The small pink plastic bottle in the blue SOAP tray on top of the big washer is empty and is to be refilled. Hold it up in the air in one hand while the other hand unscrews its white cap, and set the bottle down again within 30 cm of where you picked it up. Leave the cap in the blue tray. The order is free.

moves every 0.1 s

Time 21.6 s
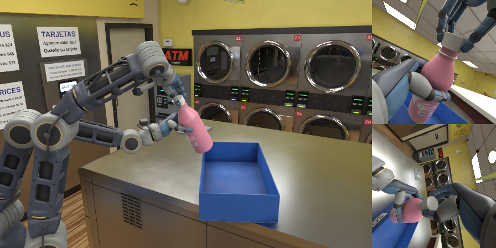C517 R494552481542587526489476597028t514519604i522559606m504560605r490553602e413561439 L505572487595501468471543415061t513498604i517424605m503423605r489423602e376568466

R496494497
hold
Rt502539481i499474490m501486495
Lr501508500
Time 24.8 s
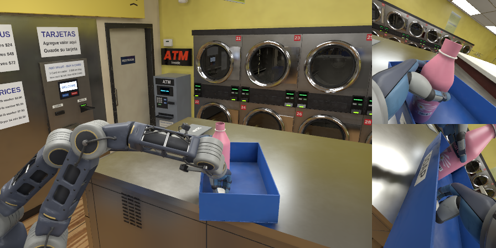C517 R525624461502600504544495589029t510518604i519559606m504561606r489551601e435569443 L531599494588531464461504408061t513498604i518424605m503423605r489423602e400586468

hold
hold
Rt504528491i498483495m500489497r500499500 Lt501471497i500517500m500509499r500505500
Rt500507499i500496499m500498499r500501500 Lt500493500i500504500m500502500r500501500
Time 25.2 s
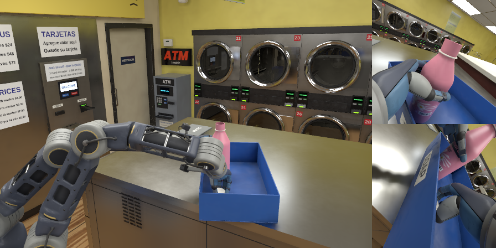C517 R525624461502600504544495589029t512518604i518559606m504560606r489550601e435569443 L531599494588531464461504408062t513498604i518424605m503423605r489423602e400586468

Rt499499500i500501500m500502500r500502500 Lt500502500i500499500m500498500r500498500
Rt499497500i501503500m500504500r500505500 Lt500503500i500497500m500496500r500496500
Rt499493499i500506500m500507500r500510500 Lt499506500i500494500m500494500r500493500
Rt500487499i499514499m500514499r500515501 Lt499512498i500490499m500488500r500491500
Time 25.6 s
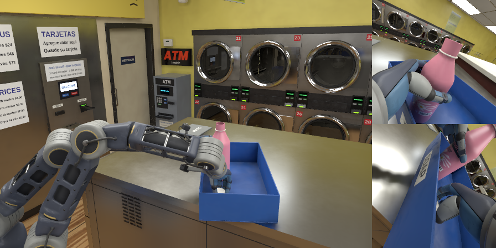C517 R525624461502600504544495589037t512514604i519563606m504564606r489554601e435569443 L531599494588531464461504408070t513502604i518420605m504419605r489419602e400586468

Rt501490500i499510500m500508500r500517501 Lm500491500
Rt501495501i499506500m499504500 Lt500506499i500494499r500494500
Rt501501501m499499500r500507500 Lt500501500r500497500
Ri500499500
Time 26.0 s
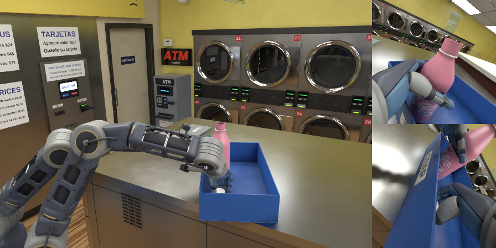C517 R525624461502600504544495589055t512505605i518573606m503573606r489571602e435569443 L531599494588531464461504408080t512512603i518410604m503410605r489410602e400586468

hold
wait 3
R498496499
R497489498
R497482497
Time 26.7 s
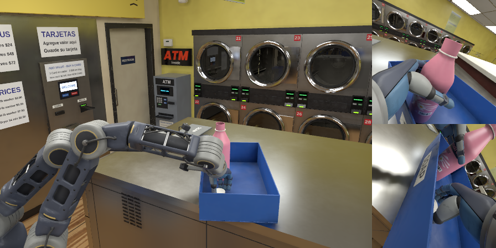C517 R525622460502600504544495590053t513507605i518572606m503572605r489572602e435569443 L531599494588531464461504408080t513511603i518410604m503410605r489410602e400586468

R497475496
R496469494 L496498501
R495465492 L488495504
R494464491 L479492508
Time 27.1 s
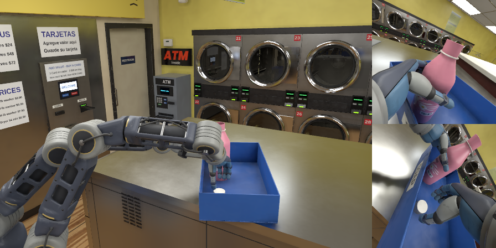C517 R524610458502600504544495589053t513507605i518572606m503572605r489572602e434568442 L529598495588531464461504408080t513511603i518410604m503410605r489410602e398584468

R493464488 L470489511
R492465485 L464486513
R490467482 L460483514
R489469481 L460481514
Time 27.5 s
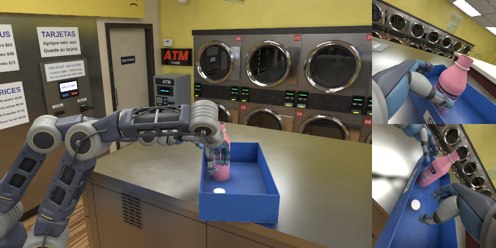C517 R521596452502600504544495589053t513507605i518572606m503572605r489572602e433568439 L515593501588531464461504408080t513511603i518410604m503410605r489410602e385573473

R490472482 L463480513
R491476484 L468481511
R493482487 L476484508
R495487491 L483489506
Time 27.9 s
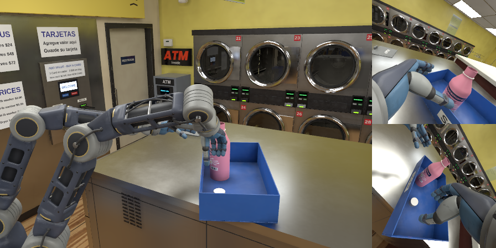C517 R518586446502600504544495589053t513507605i518572606m503572605r489572602e434568436 L503586505588531464461504408080t513511603i518410604m503410605r489410602e372567477

R497493496 L491495503
hold
R498499499
hold
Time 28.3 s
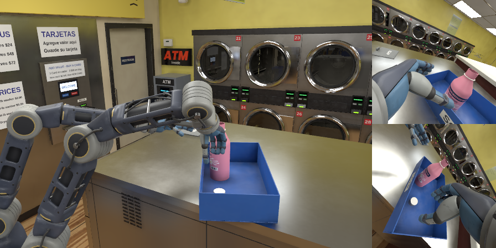C517 R517584445502600504544495589053t513507605i518572606m503572605r489572602e434569435 L500585507588531464461504408080t513511603i518410604m503410605r489410602e370566478

hold
hold
hold
hold
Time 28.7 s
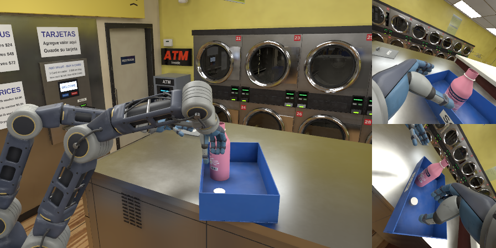C517 R517584445502600504544495589053t513507605i518572606m503572605r489572602e434569435 L500585507588531464461504408080t513511603i518410604m503410605r489410602e370566478

hold
hold
hold
hold
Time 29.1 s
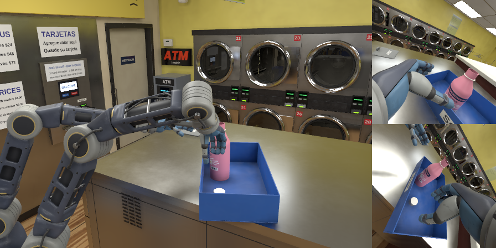C517 R517584445502600504544495589053t513507605i518572606m503572605r489572602e434569435 L500585507588531464461504408080t513511603i518410604m503410605r489410602e370566478

done
